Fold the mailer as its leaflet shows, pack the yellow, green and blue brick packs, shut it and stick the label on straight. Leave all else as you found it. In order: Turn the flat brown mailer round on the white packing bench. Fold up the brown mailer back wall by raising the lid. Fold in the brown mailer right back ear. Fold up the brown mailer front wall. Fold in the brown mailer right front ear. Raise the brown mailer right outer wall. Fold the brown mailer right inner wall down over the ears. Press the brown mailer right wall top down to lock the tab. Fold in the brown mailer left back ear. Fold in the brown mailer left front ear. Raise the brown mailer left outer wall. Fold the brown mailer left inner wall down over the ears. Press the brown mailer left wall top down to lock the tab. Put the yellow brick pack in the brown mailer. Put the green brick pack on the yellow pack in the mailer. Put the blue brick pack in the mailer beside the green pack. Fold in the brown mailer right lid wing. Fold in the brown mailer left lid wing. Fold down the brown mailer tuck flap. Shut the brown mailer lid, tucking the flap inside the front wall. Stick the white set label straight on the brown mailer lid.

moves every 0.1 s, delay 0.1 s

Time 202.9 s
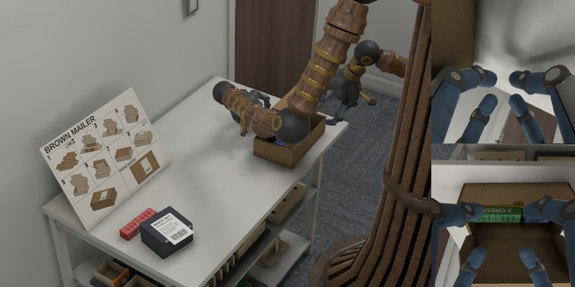C537 R590820717466591523407471477078t500451679i548500679m500549679r451499679e714783689 L537851754549569553439571465030t500525679i525500679m500475679r475500679e550774629

hold
hold
R502499499
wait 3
R498514503498500497500t500504500i497500500m500496500r503501500 L493500503500498500500t500504500i504500500m500496500r496500500
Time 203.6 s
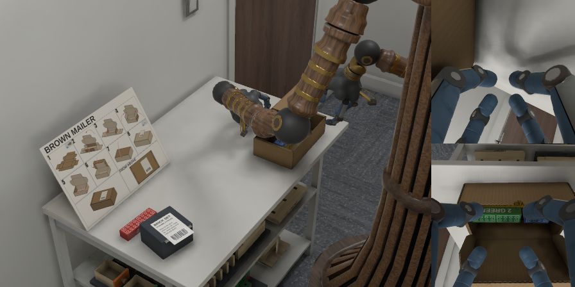C537 R590820717466591523407471477078t500451679i548500679m500549679r451499679e714783689 L537851754549569553439571465030t500525679i525500679m500475679r475500679e550774629

R495528505497500495500t500505500i496500500m500495500r504501500 L483498504500496500500t500510500i510500500m500491500r491500500
R494533507496500495500i496500500r504500500 L471492498500495498500t500514500i515500500m500485500r486500500
R495533505496499495500t500506498i491500498m500490497r509500498 L464487487500495496500t500514500i515500500m500485500r485500500
R495533504496499494500t500501500i499500500m500499500r501500500 L469484476500493491500m500489500
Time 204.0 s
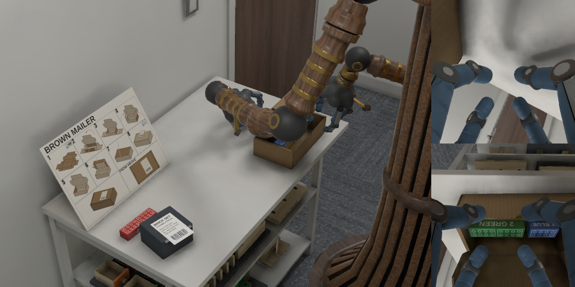C537 R588834719473595518405477478066t500457678i543500678m500542678r457500678e708784693 L525849753548568556444572460057t500539679i538500679m500462679r463500679e546773629

R496532503495500493500 L477484468501490487500
R498530503494500491500t500498501 L482484465501489485500
R498528502493500490500r499500501 L484484465501489485500t500501500i501500500
R498526502492500489500 L483485466501490485500
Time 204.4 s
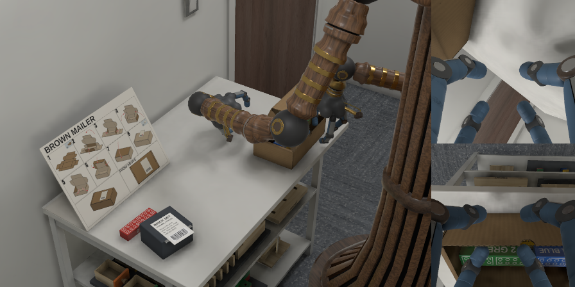C537 R586848720486599510403489479067t500457679i544500678m500543679r456500679e699785699 L516841739551557565467582454067t500543679i543500679m500457679r457500679e550772621

R498524502491500489500 L483485466500490485500
R499518501493500492500 L483485466500490485500
R500511501497500495500 L483485465501490484500
R501508500499500498500 L486485464502490484500
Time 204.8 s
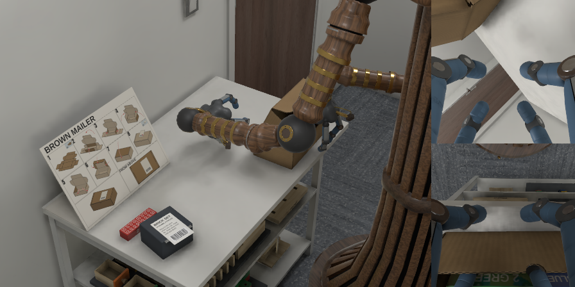C537 R586856721499600501402499480067t500457679i544500678m500543679r456500679e690784706 L508835724551544574494587452068t500544679i543500679m500456679r457500679e554772615

R502507499499500499500 L490485463503491485500
R501507500499500499500 L500486460505492486500
R501506500499500499500 L511489457508494486500e522502484
R501505500 L523492457511496488500e522498478
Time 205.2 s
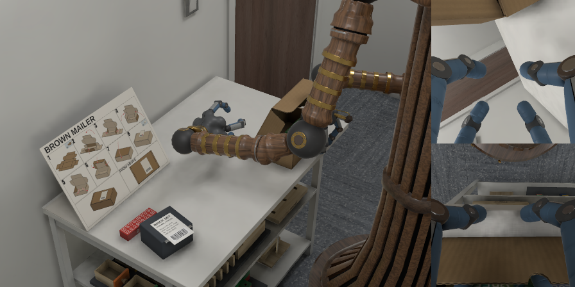C537 R585859721501600500402501480066t500457679i544500678m501542678r457499678e688784707 L507829707549527583519589460068t500544679i543500679m500456679r457500679e562773609

R502505499m499502501 L530494458512497490500e525499480
Rr498502501 L534495462513498491500e530502488
Rm498503501 L536496470512499491500e529504494
Rm498504501 L535497490508500494500e525504498
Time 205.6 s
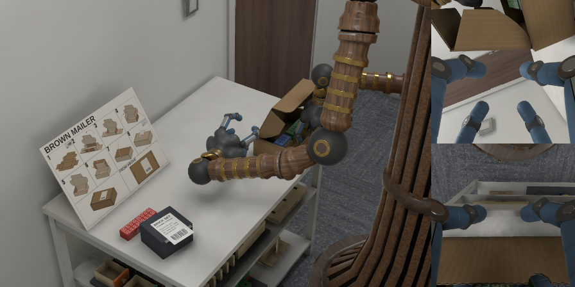C537 R585859721500600500402500480066t500457679i544500678m501542678r457499678e688784706 L521826691546505589533592478068t500544679i543500679m500456679r457500679e577773603

L531498509505501497500e520504502
Rr498503501 L528499520e515504503
Rm498504502r497503502 L524500522
Rm497504502 L514500514
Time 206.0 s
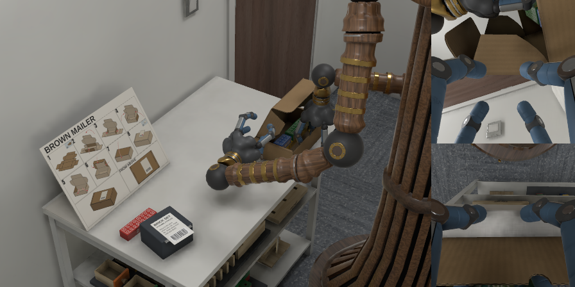C537 R585859721500600500402500480066t500457679i544500678m501543678r457499678e688784706 L532825698546500589536592482068t500544679i543500679m500456679r457500679e585775603

L505499505
Rm497505502
hold
Rr496503502
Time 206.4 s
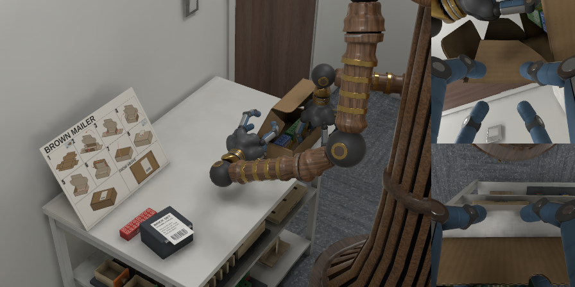C537 R586859721500600500402500480066t500457679i544500679m500543678r457499678e688784706 L533825699547500588536592481068t500544679i543500679m500456679r457500679e585775604

Rm497505503
hold
Rm497506503r496503503 L501500501
hold
L501500500
Rr496504502
Rm497506502
Rm497506502r495504502 L504499502499501501500t500498499i497500499m500503499r503500499
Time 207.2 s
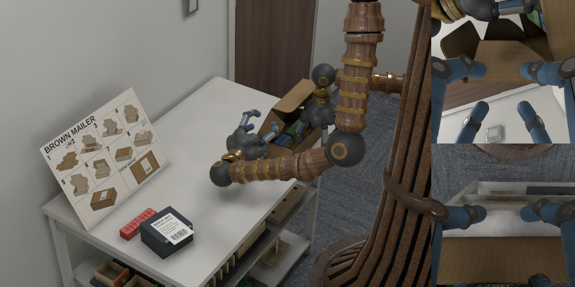C537 R586858721500600500402500480067t500457679i544500678m500543679r457499679e688784706 L533825699547500588536592481068t500544679i543500679m500456679r457500679e585775604

L509500506499504502500t500493498i490500497m500510497r510500497
L512500509499505502500t500496500i495500500m500505500r505500500
Rm499505502 L511500511499503501500t500498501m500503501
L509499511t500498502i499500502m500502502r501500502
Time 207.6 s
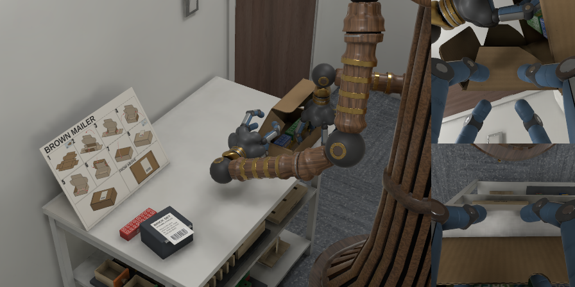C537 R585858721500600500402500481068t500457679i544500679m499544679r457500679e688784706 L537825702551502586533592478057t500539678i537500678m500463678r463500678e585775604

Rr495504501 L508499510500501500500t500496501i497500501m500504501r503500501
L508499510t500495500i496500500m500505500r505500500
Rm500505501r495502501 L506499509t500494500i495500500m500506500r506500500
L504499508500500501500t500494500i495500500m500506500r506500500
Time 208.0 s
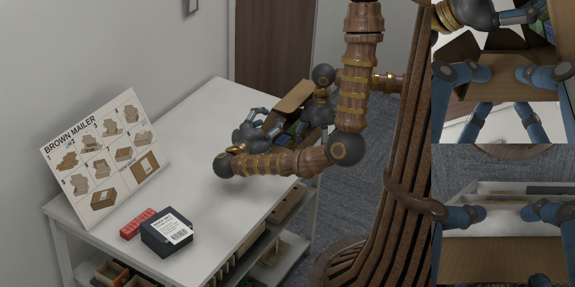C537 R585858721500600500402500480068t500457679i544500678m499544679r456502679e688784706 L540825706552502585532592478049t500535679i534500679m500466679r466500679e586776605

L504500508t500495500i495500500m500506500r505500500
Rr496501502 L504499508t500494500i495500500m500506500r506500500
Rm501504502r496500502 L504499508501500501500t500494500i500500499m500501500r501500500
L504500507t500494500i501500500
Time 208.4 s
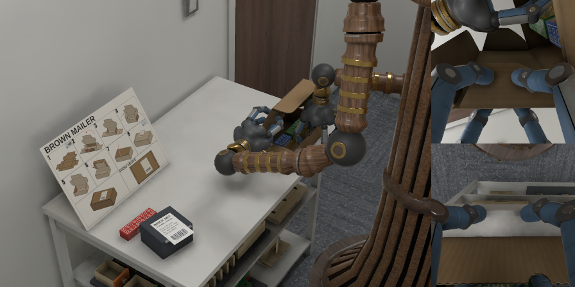C537 R585859721500600500402500480068t500457679i544500678m499544679r456502678e688784706 L541825710552502585532592478035t500527679i529500679m500473680r472500679e586776607

Rr496499502 L504501506501499502500t500499499i499500500m500503499r502500499
L504502504501499502500t500493496i487500495m500515494r514500494
Rr496499502 L504502504501500502500t500490494i481500491m500521490r520500491
Rm501504502 L503501503t500490495m501516492r516500492
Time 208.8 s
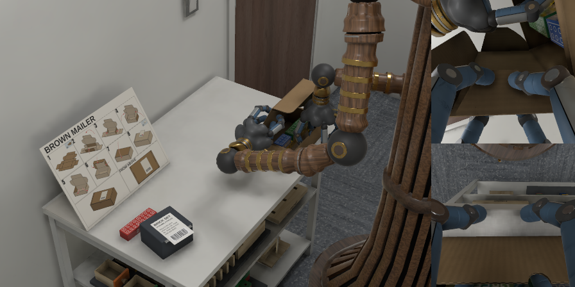C537 R585859721500600500402500480068t500457679i544500678m499544679r456502679e688784706 L542826712552502586530593480023t500521677i524500676m500479677r478500677e587777608

Rm502504502r496498502 Lt500491495i489500494m501510494r511501494e497499498
Lt500492495i490499495m501511494r512502493
Lt500490494i487499493m501514491r515503491
L500499500499500498500t500488493i485498491m501518489r518503489
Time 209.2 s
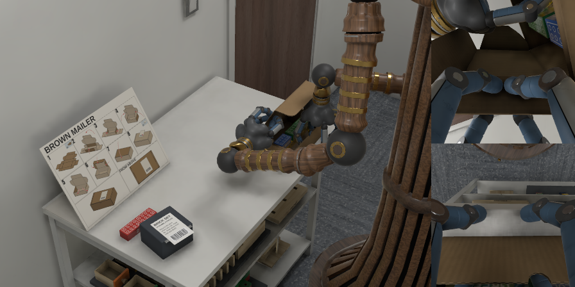C537 R585859721500600500402500480067t500457679i544500679m499544679r456501679e689784706 L543826713552502585529594480011t500515674i516502673m499485674r484499674e586777607

L497498502495500493500t500487491i483497489m501521486r521504486
Rr496497502 L494496504493500490500t500488492i485496490m501518488r519504487
Rm502505502 L492496505492500489500t500493496i492495495m502511494r512505493
Rr496497503 L492496505492499489500t500492495i490495494m502512493r513506492
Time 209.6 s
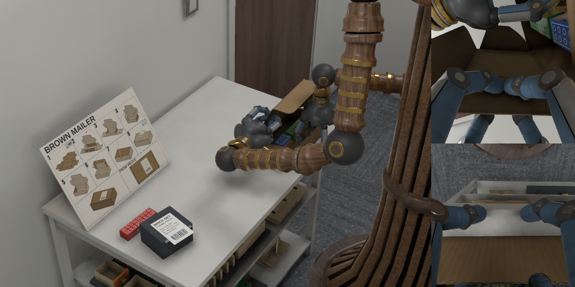C537 R585859721500600500402500480067t500457679i544500678m500544679r456501679e688784706 L541825714553503585539588473008t500514674i514503672m499487673r485498673e584777609

L493496505492499489500t500490494i488495493m502514491r515506490
L493497505493499489500t500489493i487494492m502516490r517506489
Rm502505502r495496502 L493498505493500489500m502515490r517507489
L492498505492500488500e490500504
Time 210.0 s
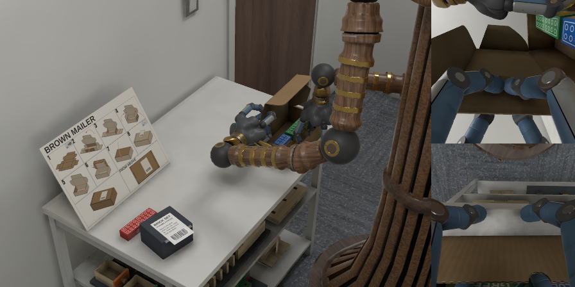C537 R585858721500600500402500480068t500457679i544500679m500544679r457501679e688784707 L537824717553503585553577464008t500515674i514504672m499487674r485499674e581778611

L492499505492499488500r517508489
L493499505492499489500i486493492
L493499505492499489500t500487491i483492489m502518488r520509486
L494499504494500492500t500486490i482492487m502519487r522509484
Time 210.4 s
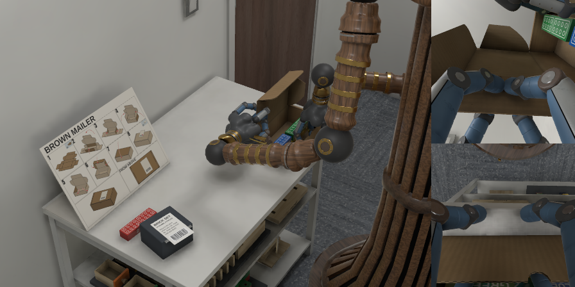C537 R585858721500600500402500480068t500457679i544500679m500544679r457500679e688784706 L534824719554504584565561456008t500515674i514504672m499487673r485499674e577778613

Rm501504502 L498499502497500496500r522510484
L500499500
L501499499500499500500i482491488
Lm502518488r522511484
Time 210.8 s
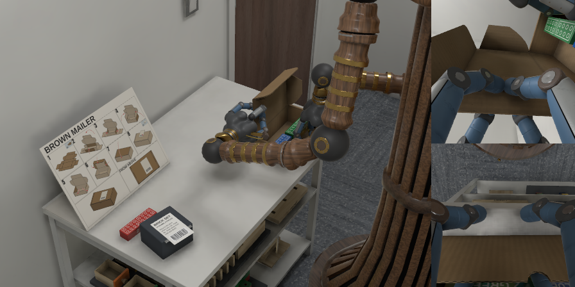C537 R585858721500600500402500480068t500457679i544500678m501545679r456500679e688784706 L532824720554504584569556453008t500514673i514504672m499487673r485499673e576778614

Rm500503501r495496501 L501501499r522512484
L501503499
R504499499499499499500 L501504499
R504487499500499500500 Li481490487r522513484
